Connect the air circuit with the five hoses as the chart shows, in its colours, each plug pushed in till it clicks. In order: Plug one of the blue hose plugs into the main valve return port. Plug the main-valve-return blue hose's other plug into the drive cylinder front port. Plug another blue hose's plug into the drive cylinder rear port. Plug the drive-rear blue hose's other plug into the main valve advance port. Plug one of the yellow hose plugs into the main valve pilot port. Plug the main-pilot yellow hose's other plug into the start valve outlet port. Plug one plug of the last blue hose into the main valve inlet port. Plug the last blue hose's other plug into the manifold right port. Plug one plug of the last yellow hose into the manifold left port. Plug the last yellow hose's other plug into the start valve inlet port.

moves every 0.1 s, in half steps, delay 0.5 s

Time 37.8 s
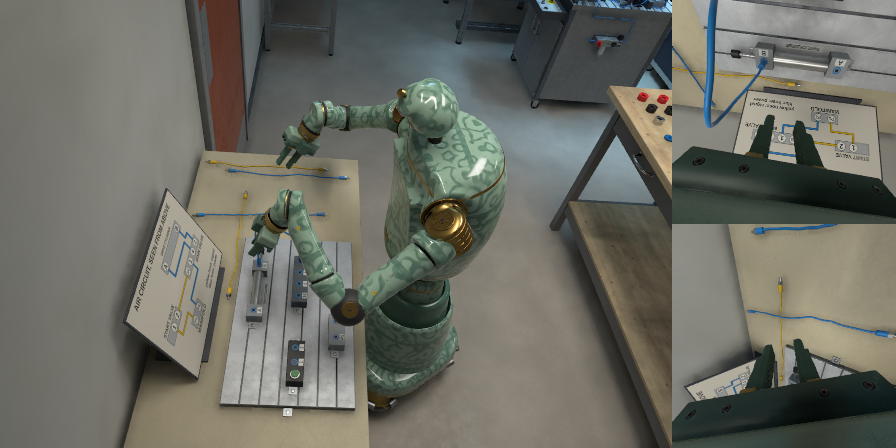C548 R475779565447583483579556526028e526775630 L459775473454589505492501400028e524766426

B500499500
B502491500
B504477500
B506464500
B506459499
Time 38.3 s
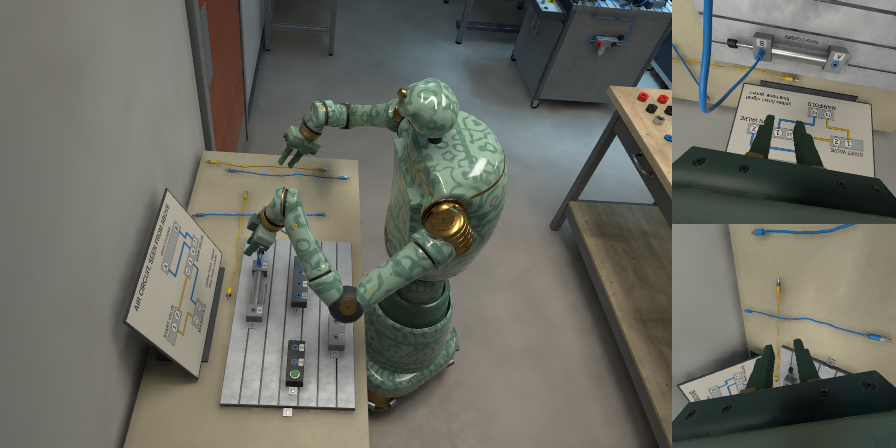C548 R475779565448584483579555527028e525775630 L458775473453588504493501400028e524766426

B506461499
B505472500
B502487500
hold
hold
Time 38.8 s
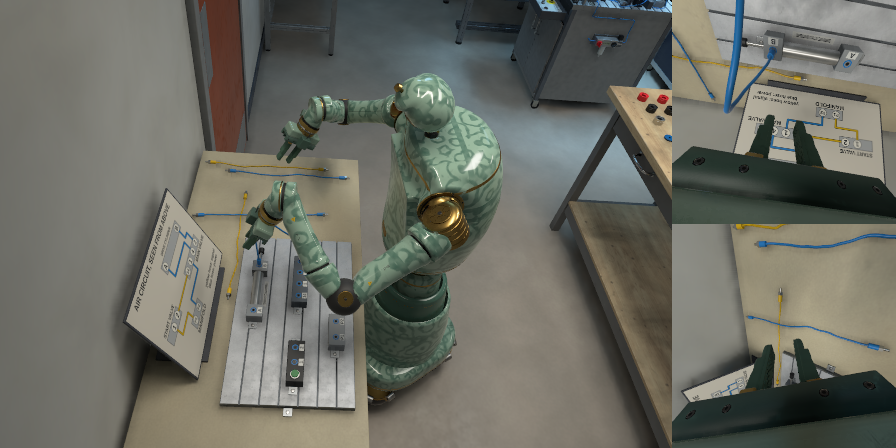C548 R472779576448584483579555527028e522775644 L455775484453588504493501400028e521766440

hold
hold
hold
hold
R496498498502496500500 L513508515499498492500
